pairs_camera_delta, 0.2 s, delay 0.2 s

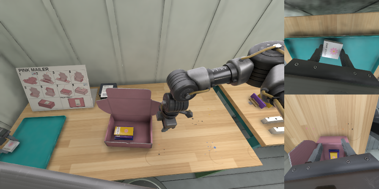R 102 147 599, -9 58 81, 13 82 -56, 60. L -729 283 652, 0 65 76, 19 -75 64, 53. Base. Head 8 49. Camera 713, 0 -65 -76

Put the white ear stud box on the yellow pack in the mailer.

R: position x=+0 y=+0 z=+0 | L: position x=+51 y=-57 z=-53 rotation rx=-0.3 ry=-0.4 rz=-0.4 grip=-10 | base forward=+0 left=+0 turn_left=+0.0
